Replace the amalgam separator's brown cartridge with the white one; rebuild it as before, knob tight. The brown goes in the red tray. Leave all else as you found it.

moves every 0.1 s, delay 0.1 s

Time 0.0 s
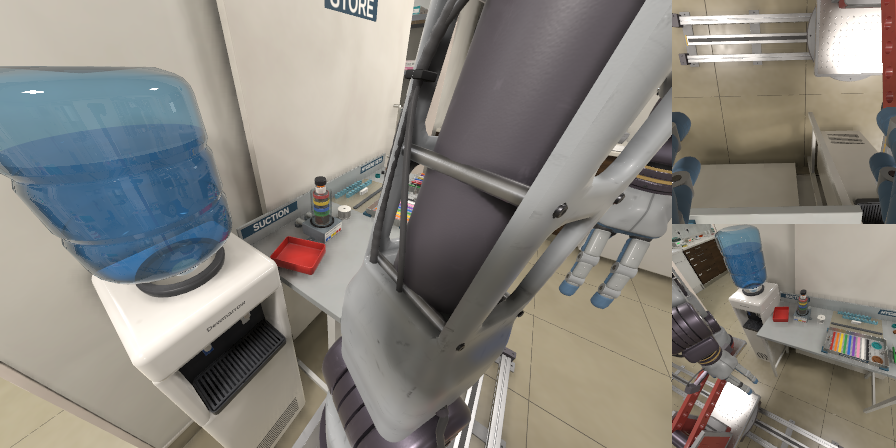C535 R609572321499600500438499422126t518426647i518574647m482574647r482426647e530473283

hold
B500497500
B500489500
B500477501
B500465501
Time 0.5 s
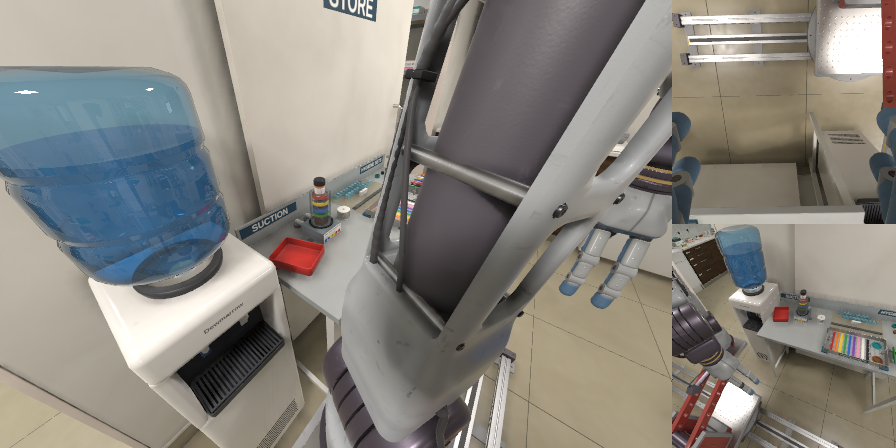C535 R610572322499600500438499422126t518426647i518574647m482574647r482426647e530473283

B500455502
B500446502
B500439502
B499435502
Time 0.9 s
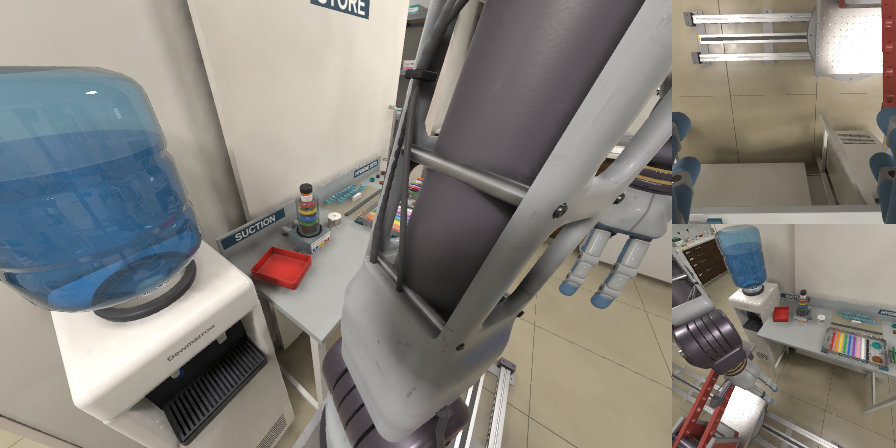C534 R605569324499600500439499421126t518426647i518574647m482574647r482426647e525471283

B499432502
B500431502
B500432502
B499436502
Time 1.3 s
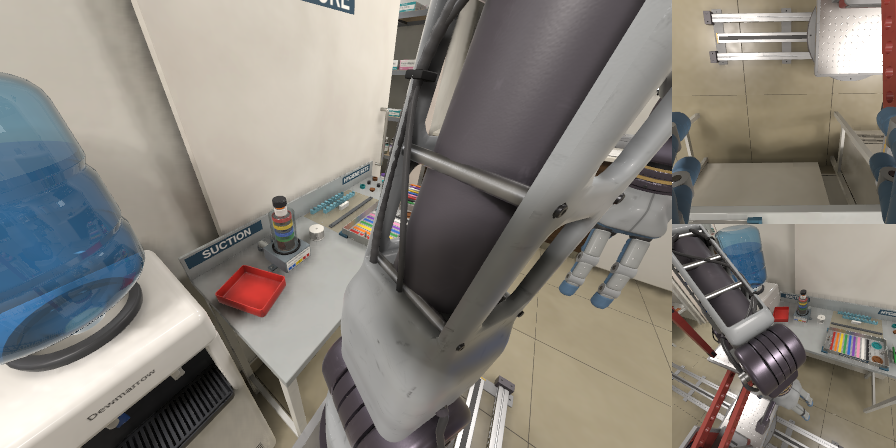C535 R609573324499600500439499421126t518426647i518574647m482574647r482426647e528475282

B499442502
B499449502
B499458501
B500468501
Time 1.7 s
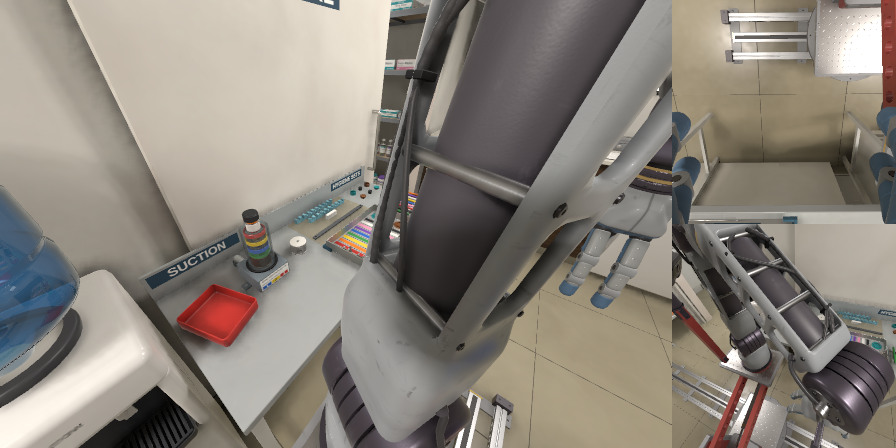C535 R605575322499600500439499421126t518426647i518574647m482574647r482426647e526477284

B500480501
B500491500
hold
hold
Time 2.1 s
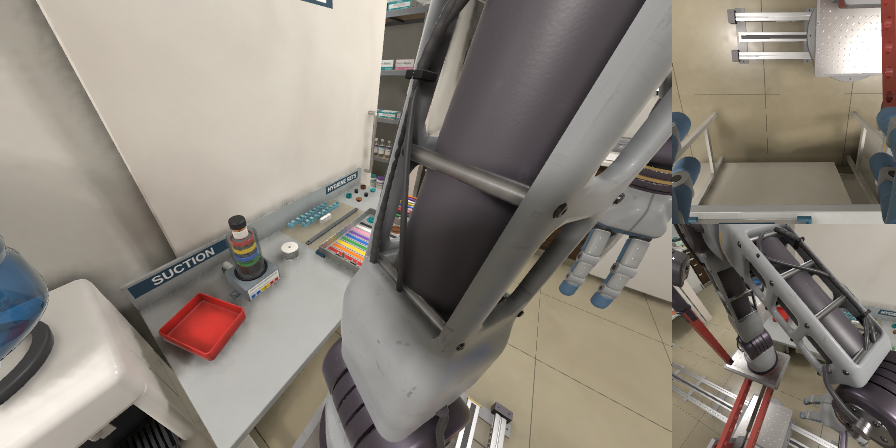C535 R603573319499600500438499421126t518426647i518574647m482574647r482426647e524475281

hold
hold
hold
R495499510500495500500t500503500i500497500m500497500r500503500
R490497521500488500500t500505500i500495500m500495500r500505500
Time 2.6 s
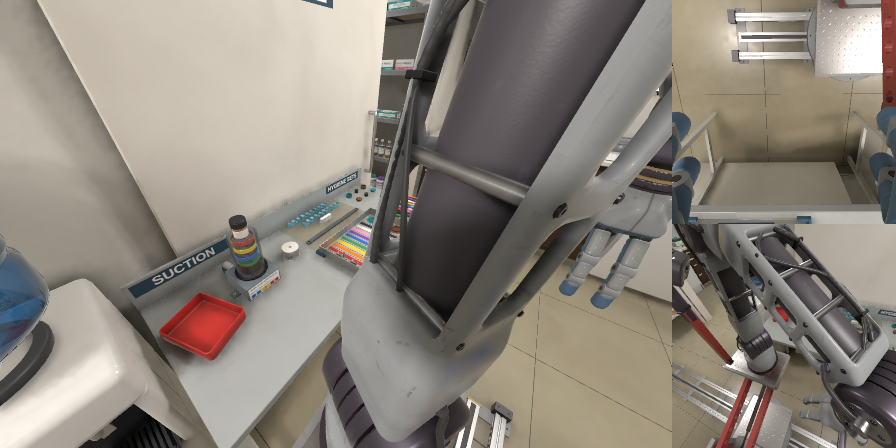C535 R603573319499600500438499421126t518426647i518574647m482574647r482426647e525475281

R482495535500480500500
R477494545500474500500t500505500i500495500m500495500r500505500
R470494552501470500500t500507500i500493500m500493500r500507500
R467494553501469500500t500509500i500491500m500491500r500509500
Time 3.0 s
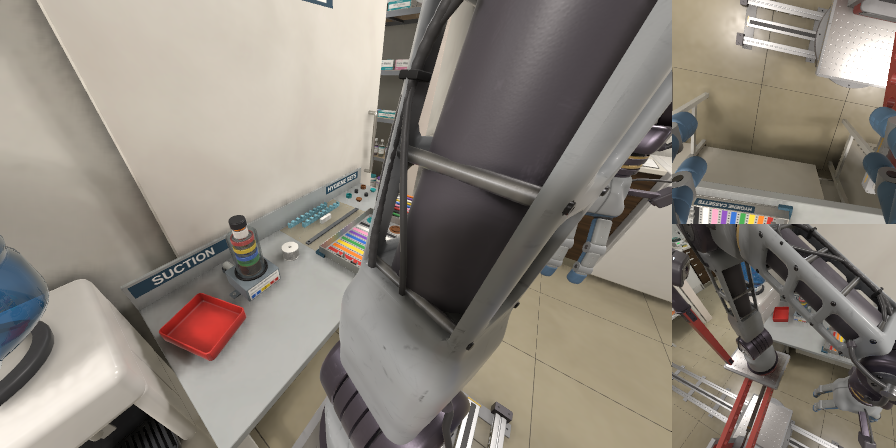C535 R597571332500600499461499408120t518432647i518568647m482568647r482432647e524475282

R463493552501469500500t500509500i500490500m500490500r500510500
R460493550501468500500t500507500i500490500m500490500r500510500
R456493547501468500500t500506500i500490500m500490500r500510500
R454493545500469500500t500505500i500491500m500491500r500509500
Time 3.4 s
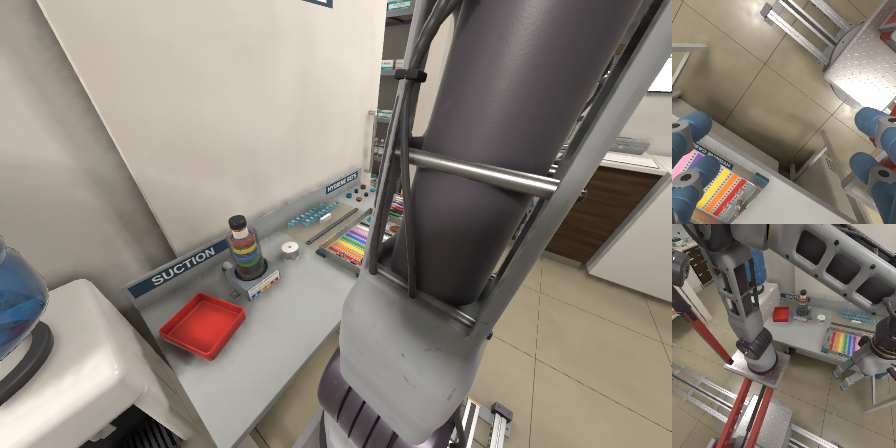C535 R582569354500600500505500400098t518443647i518557647m482557647r482443647e523475286

R452493542500469501500t500506500i500496500m500496500r500504500
R449493539501469501500t500507500i500496500m500496500r500504500
R447493535501470501500t500501500i500499500m500499500r500501500
R444493532500470501500t500508500i500481499m500481499r500519499
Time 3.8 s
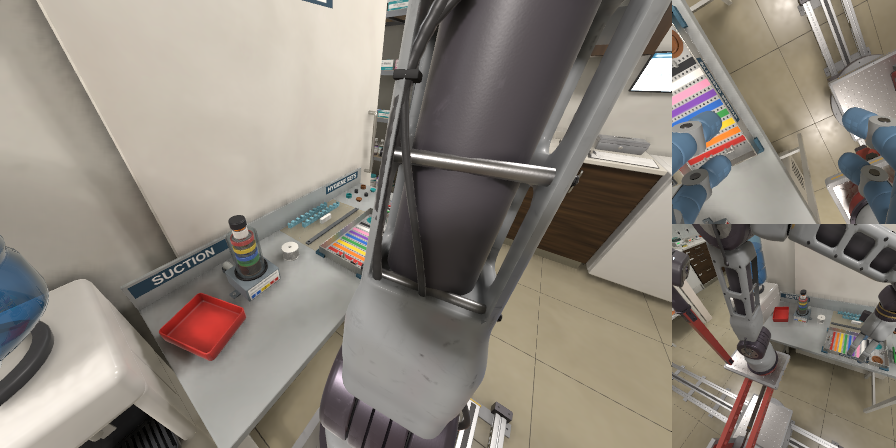C535 R559565373501600500553500415082t518451647i518549647m482549647r482451647e520475291

R443493529500470501500t500498500i500499500m500499500r500501500
R441494525501470501500t500501500i500500499m500500499r500500499
R440494520501470501500t500503500i500499500m500499500r500501500
R438495517500471500500t500503500i500503500m500503500r500497500
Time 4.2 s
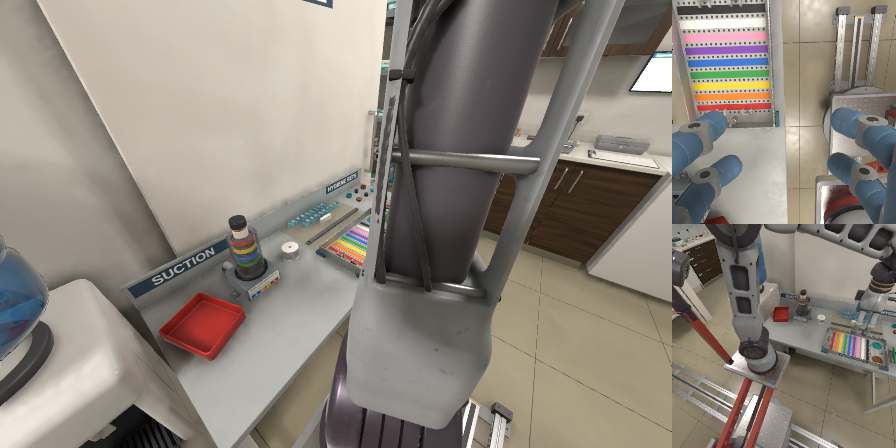C535 R538563383500600500581500441075t518452647i518543647m482543647r482457647e518476294

R437496513500471500500i500502500m500502500r500498500
R436497509500471501500
R437497504500471501500
R436498501500472501500
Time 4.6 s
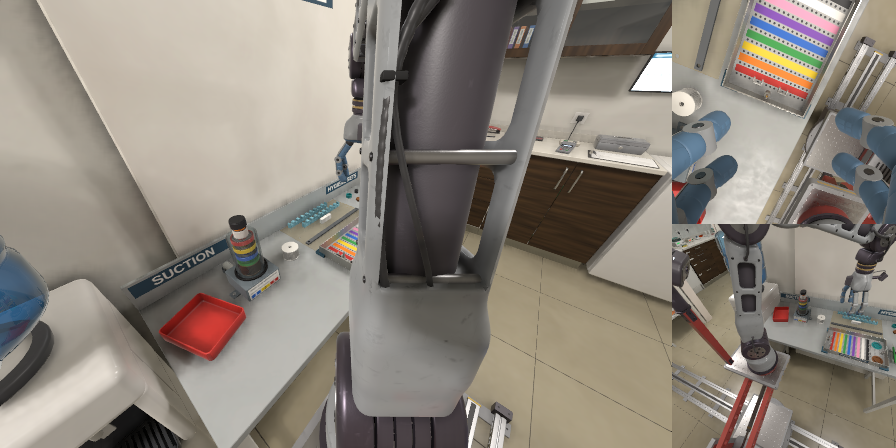C535 R508561389501600500599499485074t518455647i518545647m482545647r482455647e512476297

R436498498500472501500
R436498496500472501500
R437498492500472501500
R437499487500472501500
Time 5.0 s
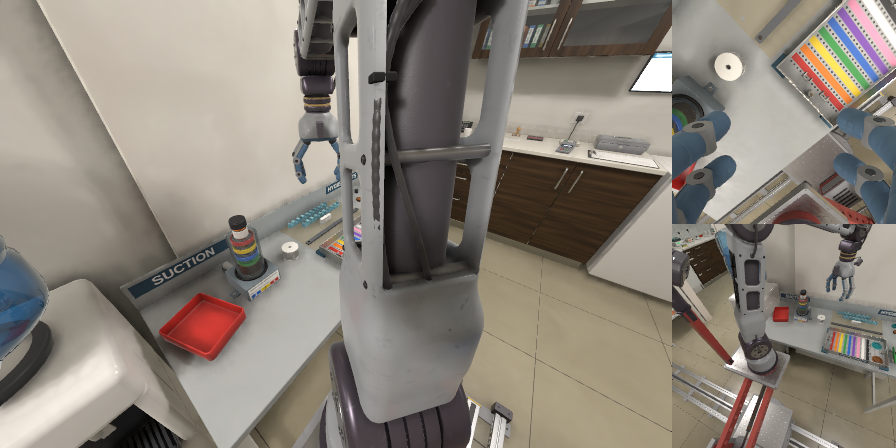C535 R485560388501600500598499521075t518455647i518545647m482545647r482455647e508477299

R438499483500472501500
R439500481500473501500
R441500478500473501500
R442500476500474501500
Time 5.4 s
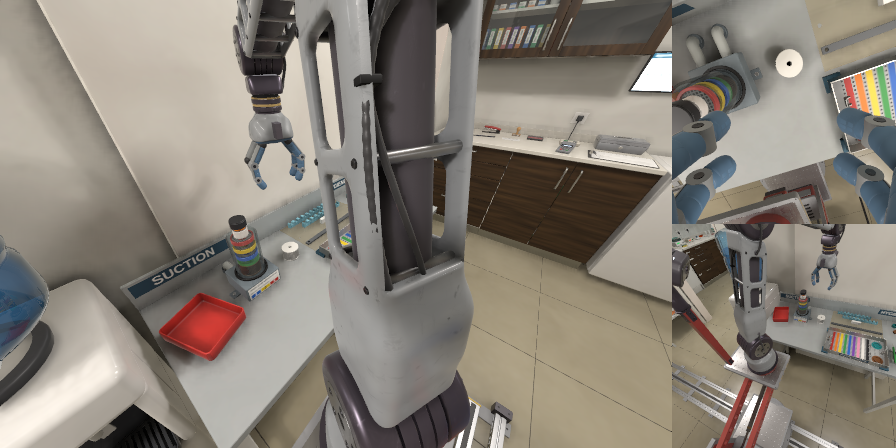C535 R458560382500600500582500558075t518455647i518545647m482545647r482455647e502477299

R445500475500475500500
R450500477500477500500
R461500483500482501500
R474500489499488501500
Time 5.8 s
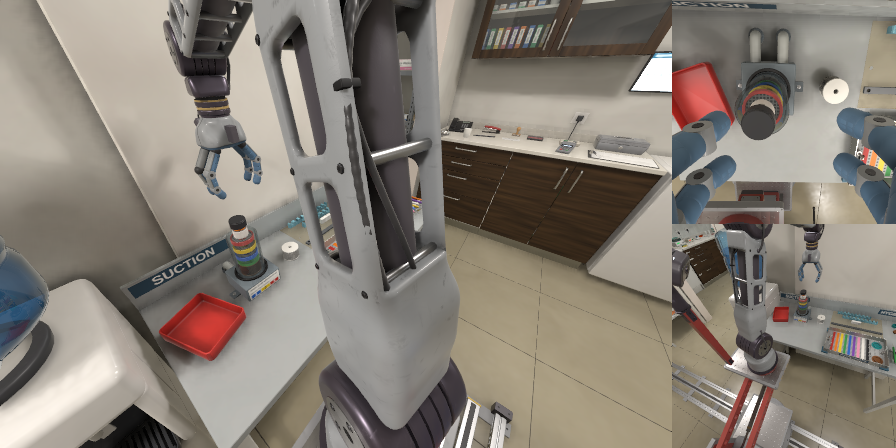C535 R435560372501600501555499583075t518455647i518545647m482545647r482455647e494478299

R487500495
hold
hold
hold
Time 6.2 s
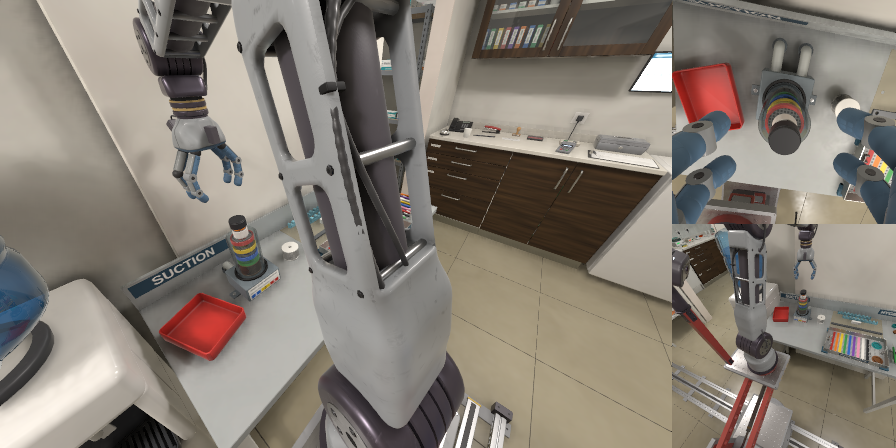C535 R428560369500600500546500589075t518455647i518545647m482545647r482455647e492479300

hold
hold
Re501504499
R500499500e501507498
Re501509498
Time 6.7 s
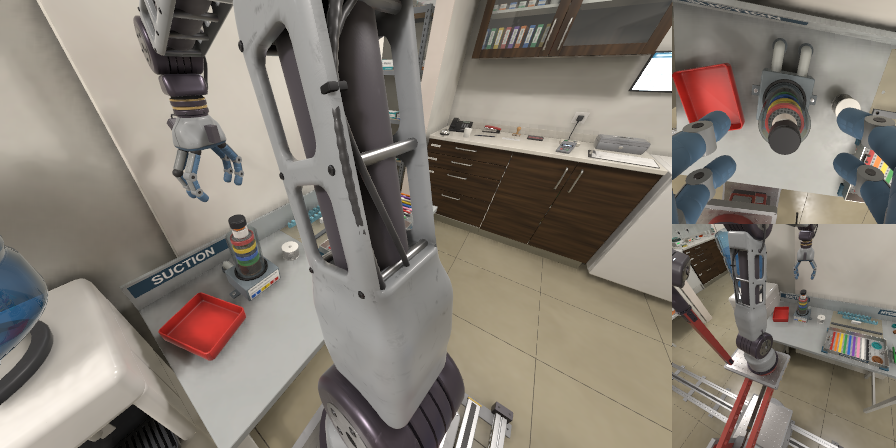C534 R429556370500600500547500588075t518455647i518545647m482545647r482455647e492476300

Re501510498
R500500500e501513498
Re501515498
Re501516498
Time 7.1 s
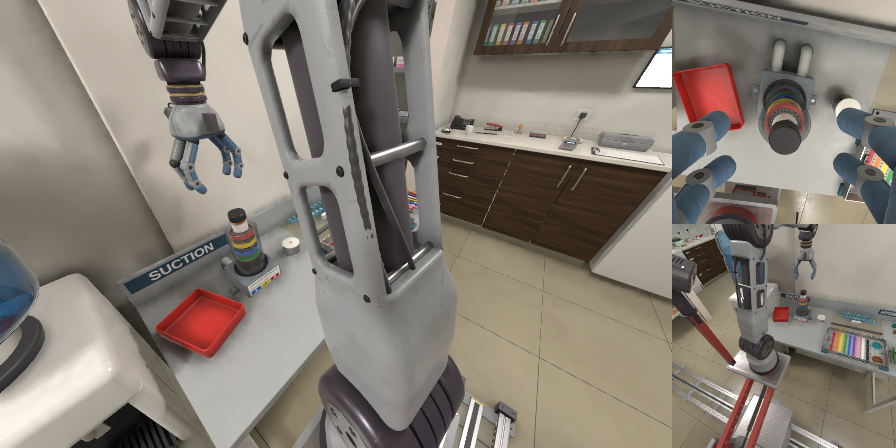C534 R433551369500600500547500588075t518455647i518545647m482545647r482455647e496476300

Re501517498
Re501518498
Re500519499
Re500520499
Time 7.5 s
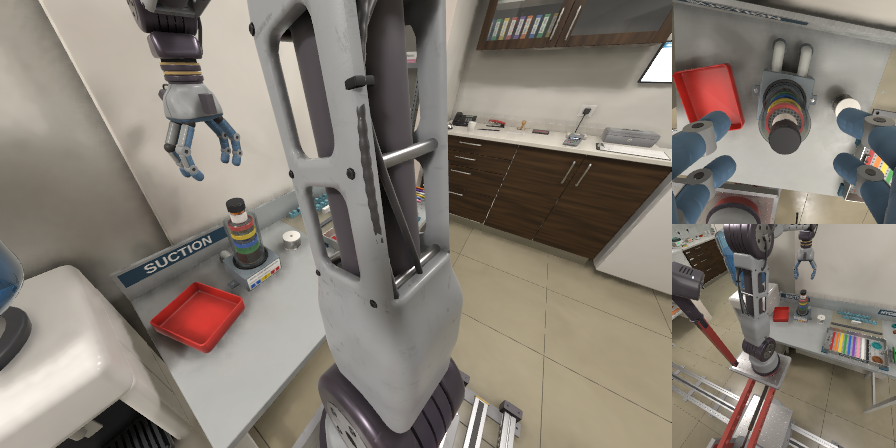C535 R437543371500600500547500588075t518455647i518545647m482545647r482455647e500476301

Re500520499
Re500520499
Re499520500
R500500500e499521501
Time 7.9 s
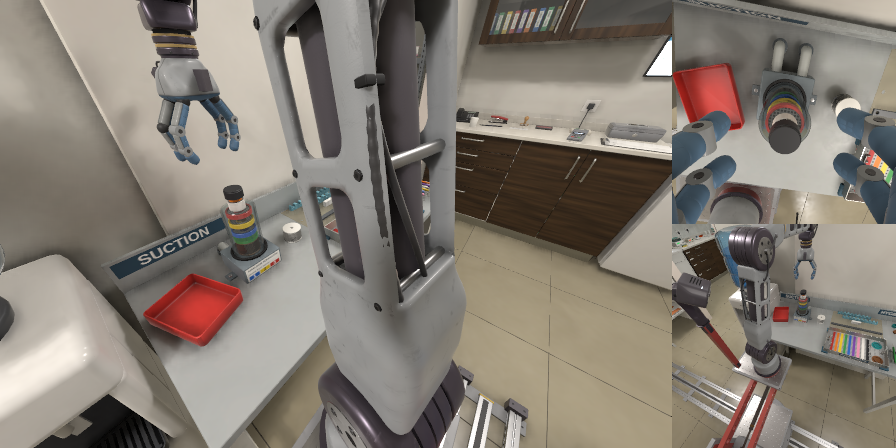C535 R434534366500600500546500589075t518455647i518545647m482545647r482455647e497474295

Re499521501
Re498521501
Re498521502
R500501500e498521502
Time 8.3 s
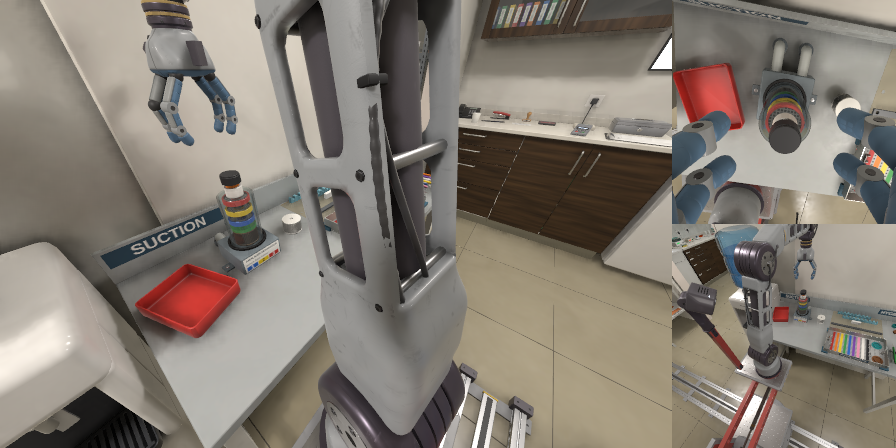C534 R434526364500600500546500589075t518455647i518545647m482545647r482455647e498475294

Re497521503
Re497518503
Re498514502
hold
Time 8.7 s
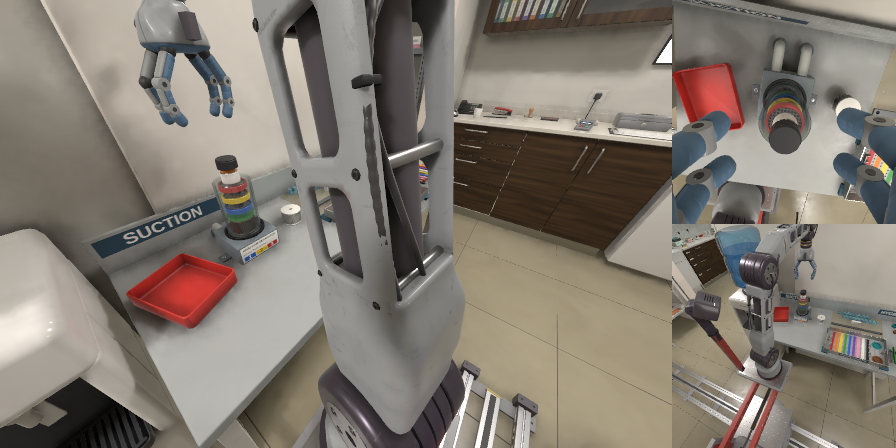C535 R435519365500600500546500589075t518455647i518545647m482545647r482455647e498476296

R500501500e499507501
Re499505500
hold
hold
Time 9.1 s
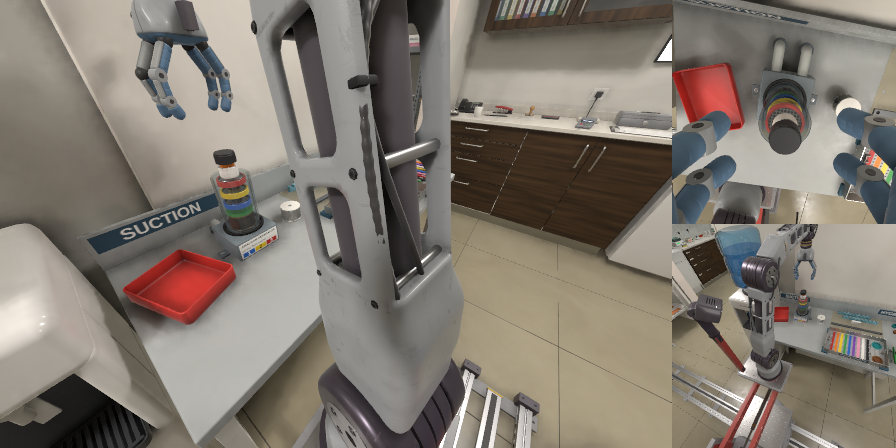C534 R438515364500600500547500588075t518455647i518545647m482545647r482455647e499475296

hold
hold
R504507497t500502500i500498500m500498500r500502500
R509514495t500505500i500495500m500495500r500505500
R513519493t500509500
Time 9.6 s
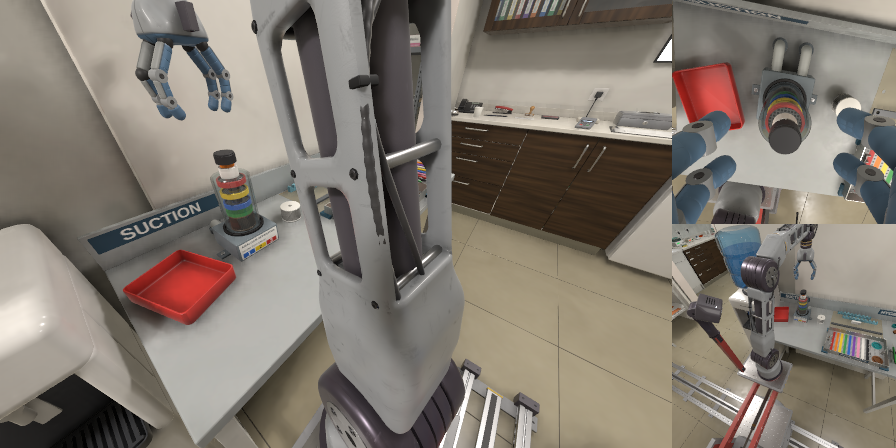C534 R438516364500600500547500588074t518455647i518545647m482545647r482455647e500475295

R514522493t500505500i500494500m500494500r500506500
R514523492t500505499i500493500m500493500r500507500
R512523494t500505499i500495500m500495500r500505500
R508522496t500505500i500495500m500495500r500505500
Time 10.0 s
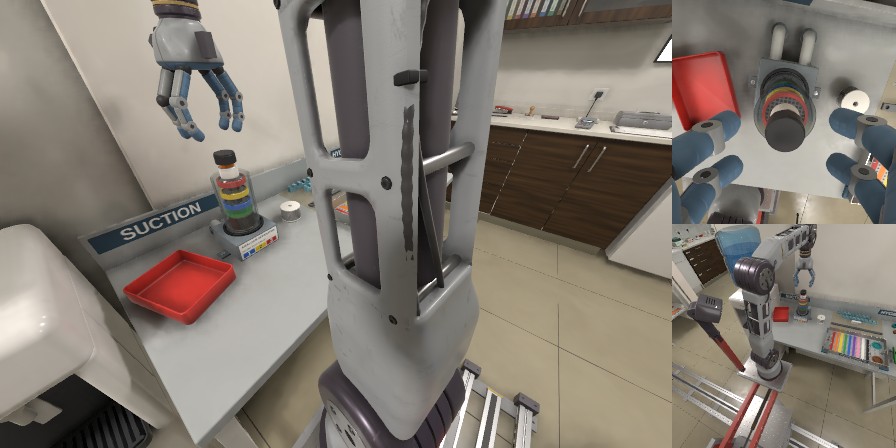C534 R445526361500600500547500588059t518463647i518538647m482538647r482462647e506473288

R504520498t500506500i500494500m500494500r500506500
R502518499t500507500i500491500m500491500r500509500
R501515500t500509500i500489500m500489500r500511500
R500509500t500511500i500488500m500488500r500512500
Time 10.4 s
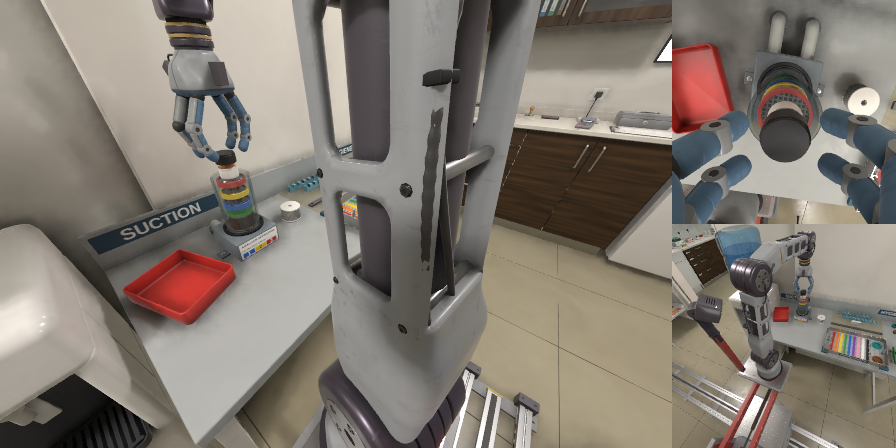C534 R446534360500600500547500588044t518471646i518530647m482530647r482470647e507473287

Rt500511500i500488500m500488500r500512500
Rt500505499i500492498m500492498r500508498
Rt500518493i500473489m500473489r500527489
Rt500527486i500461478m500462478r500538478
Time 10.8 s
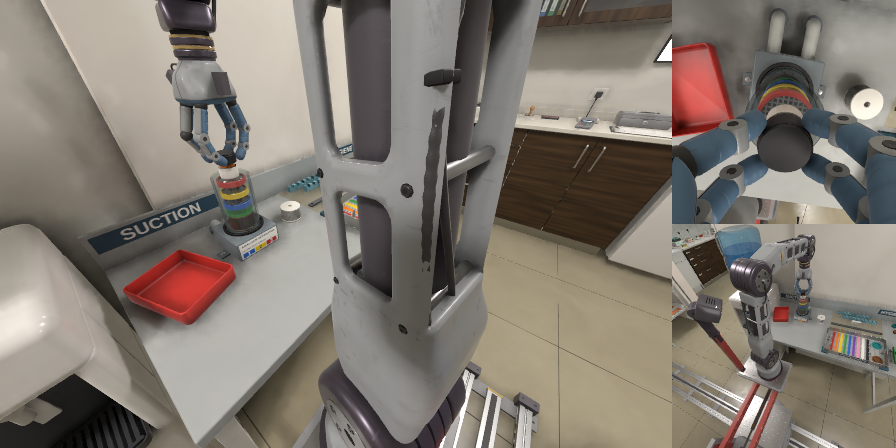C534 R446536360500600500547500588024t518481647i518520647m482520647r482481647e508473287

R500500500500498500500t500527486i500462478
R500499500500488500500i500462478m500464479r500535479
R499499500500476500500t499525486i500462477m500464479
R499499500501461500500
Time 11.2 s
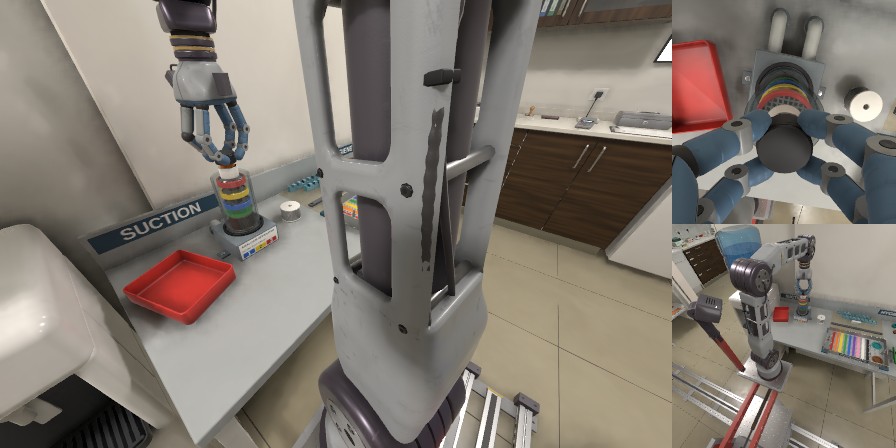C534 R447536360500600500536500593017t519484645i518517645m482516645r482485645e507473287

R499499500501449500500t499527485i500460475m500462476r500537476
R499499500500444500500t499530482i500456470m500458471r500542471
R499499500500443500500t499533479i500452464m500454466r500545466
R499499500500442500500t499535477i500451461m500453463r500547463
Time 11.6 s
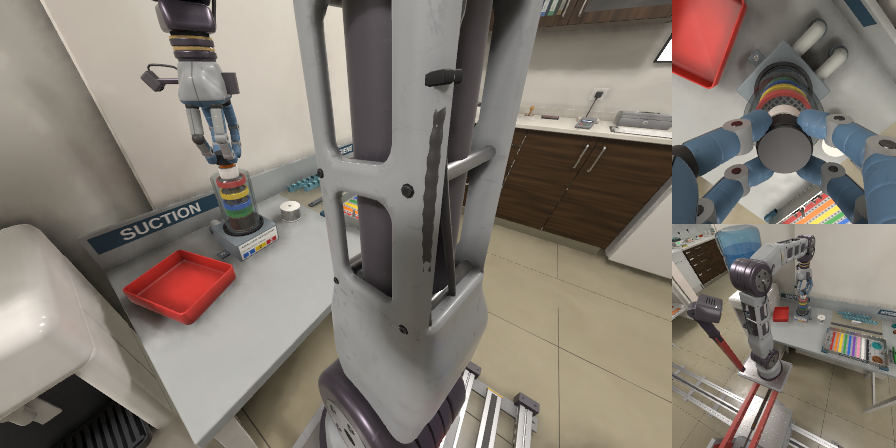C534 R447536360500600500467500594016t519485645i518517645m482516645r482485645e507473287

R499499500500442500500t499533479i500452464m500454466r500545466
R499499499500442500500t499531481i500455468m500457469r500543469
R499499499500442500500t499529483i500457471m500458472r500541472
R499499499500442500500t499528484i500458472m500460473r500540473
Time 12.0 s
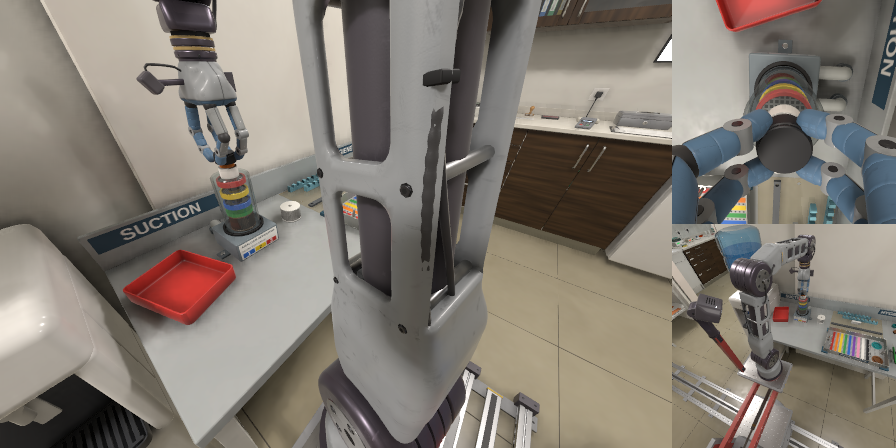C534 R447536360500600500413500549016t520485644i518517645m482515645r482485645e507473287

R499499499500442499500t499527485i500459474m500461475r500539475
R500499499500442499500i500460474r500538475
R500499499500442500500t498526486i500460475m501462476r500538476
R500499499500442500500m501463477
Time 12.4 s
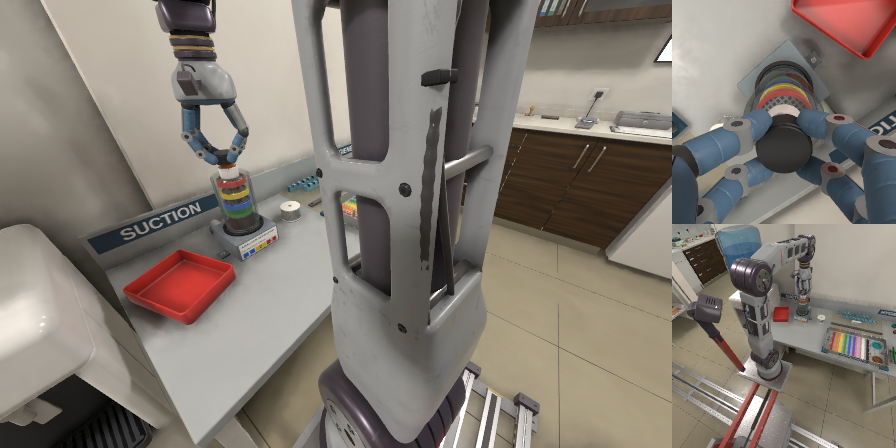C534 R446536360500600500405500468016t520485645i518517645m482515645r482485645e507473287

R500499498501442500500i501461476m501463477r501537477
R500499499501443499500t499526486i501461476m501463477r501537477
R500499499501443499500
R500499499500442499500
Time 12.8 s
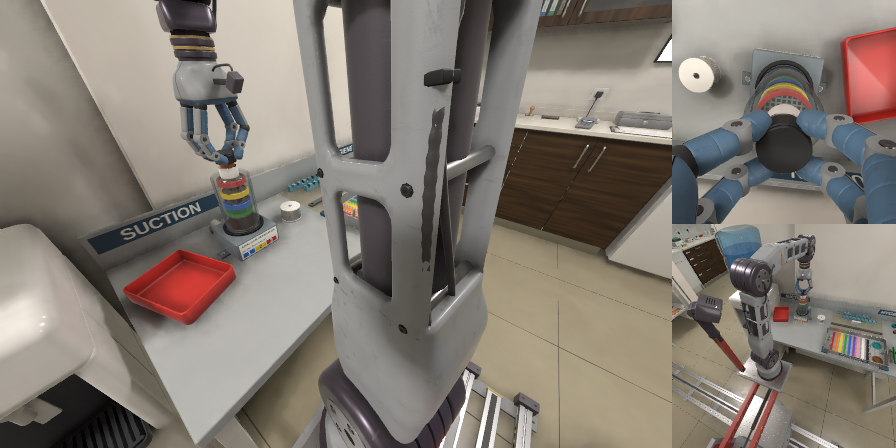C534 R446536360500600500459500409016t519485645i518517645m482515645r482485645e507473287

R500499499500444500500t499520491i501469484m501471485r501529485
R501499499500454500500t500507497i500489496m500489496r500511496
R501499499501466500500t500499500i500500501m500500501r500500501
R500499499501481500500i500501500m500501500r500500499
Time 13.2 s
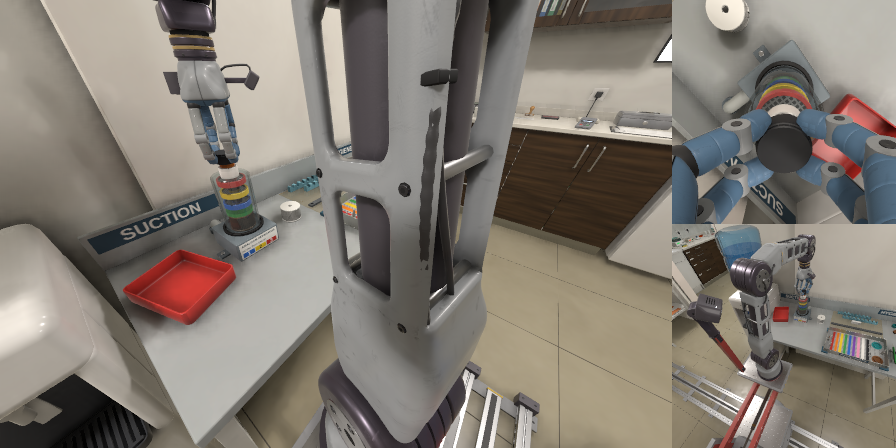C534 R446536360500600500533500406017t519484645i518517645m482516645r482484645e507473287

R500500500r500500499
Rt500500499i500500499m500501499
Rt499498500i500502500m500503500r500499500
Rt499493500i500507500m500509500r500493500
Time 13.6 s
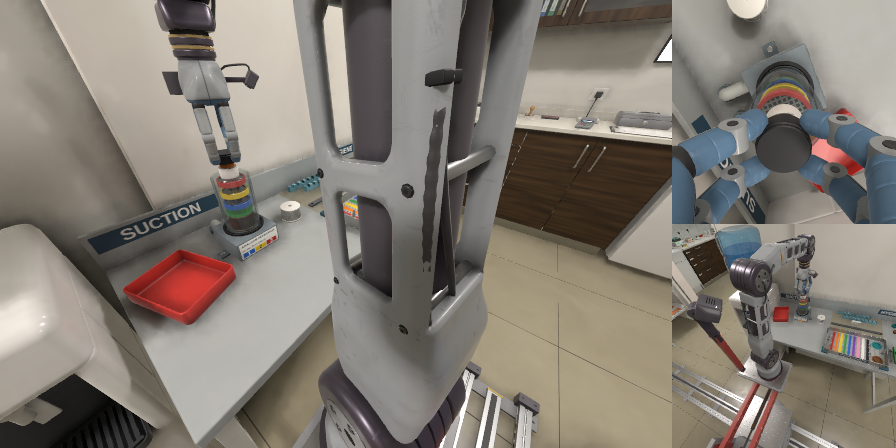C534 R446536360500600500549500413022t520481645i518519646m482518645r482482645e508473287

Rt499486501i500513501m500515501r500486501
Rt499484501i500515501m500515501r500484501
R500500500500501500500t500491501i500509501m500509501r500490501
R500500500500511500500t500498500m500503500r500496500
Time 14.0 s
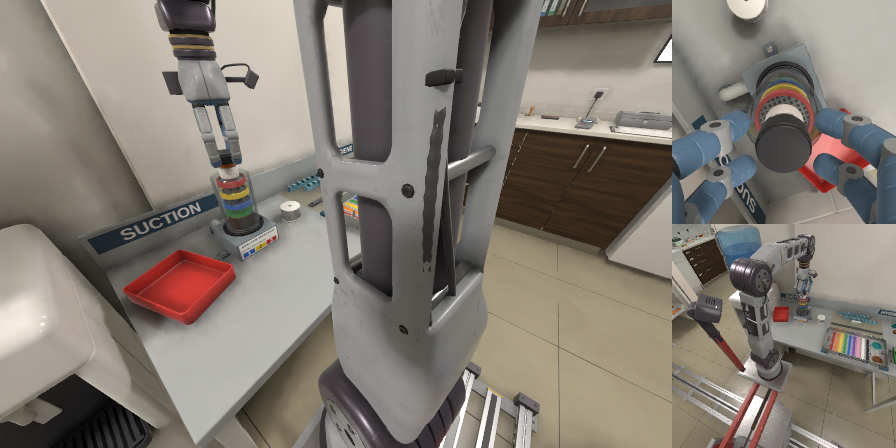C534 R446536360500600500548500413049t518467646i518532647m482532646r482469646e508473287

R500500500500524500500t500501500i500498500m500498500r500501500
R500500500499541500500t500505500i500494500m500494500r500506500
R500500500499554500500t500508500m500491500r500509500
R500500500500560500500t500510500i500494499m500495500r500505500
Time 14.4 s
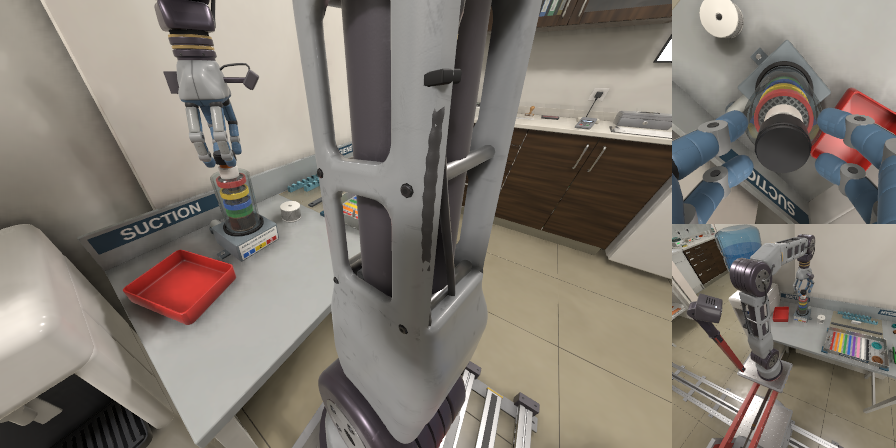C534 R446536360500600500507500400046t519469646i518530647m482530646r482470646e507473287

R500500500500562500500t500504500i500494500m500495500r500504500
R500500500500562501500t500499500i500498500m500499500r500501500
R500500500500562501500t500508498i500486497m500486497r500514497
R500499500500562501500t500501500i500499500m500499500r500500501
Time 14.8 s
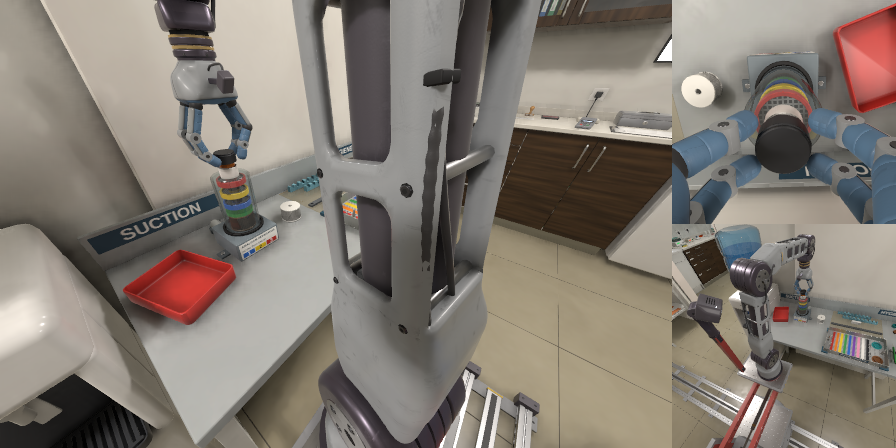C534 R446536360500600500427500431035t519474646i518525647m482525646r482475646e507473287

R500500500499563500500t500501500i500497500m500497500r500502500
R500500500499563500500t500498501i500504501m500504501r500497501
R500500500500562500500
R500500500500562501500
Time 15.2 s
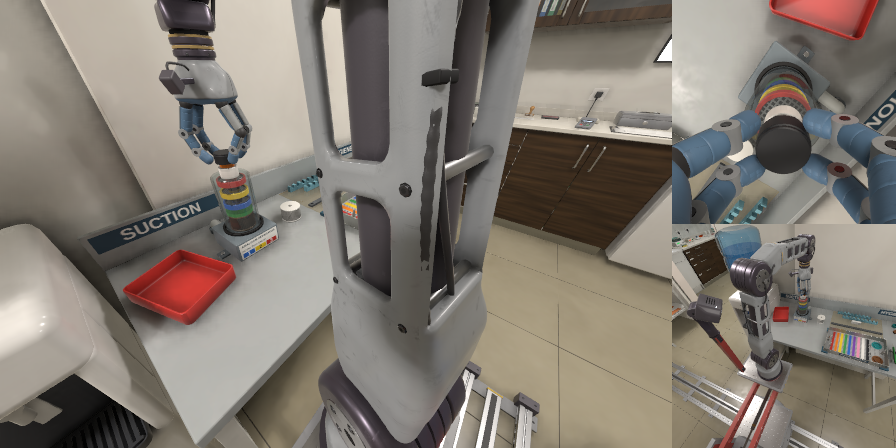C534 R446536360500600500401500514029t519477646i518522646m482521646r482478646e507473287

R500500500500562501500
R500500500499562501500
R500500500499562500500
R500500500500562500500
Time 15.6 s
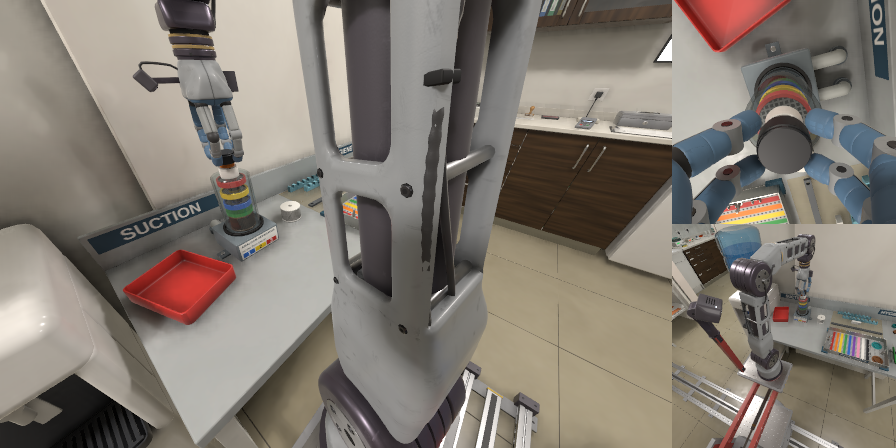C534 R446536360500600500449500586030t519477646i518523646m482523646r482478646e507473287

R500500500500562500500
R500500500500562501500
R500500500500562501500
R500500500500562500500
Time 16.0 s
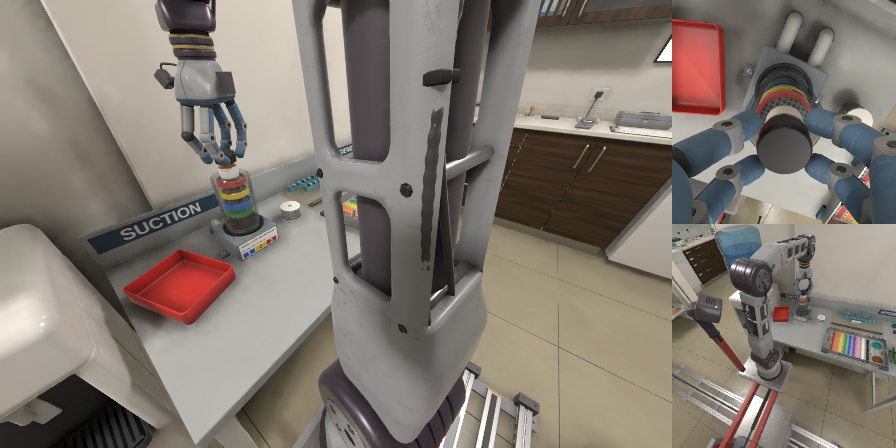C534 R446536360500600500535500594030t519477646i518523646m482523646r482478646e507473287

R500500500499562500500
R500500500499562500500
R501500500500563501500
R500500500500563500500
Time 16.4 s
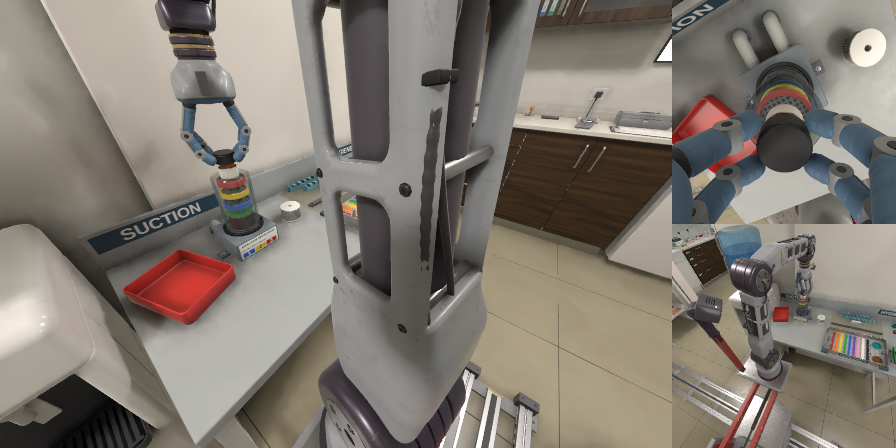C534 R446536360500600500595500532030t519477646i518523646m482523646r482478646e507473287

R500500500500561500500t500501500i500499500m500499500r500501500
R499500500500550500500t500504500i500496500m500496500r500504500
R500500500500536500500t500508500i500492500m500492500r500508500
R500500500500510500500t500504500i500495500m500496500r500504500
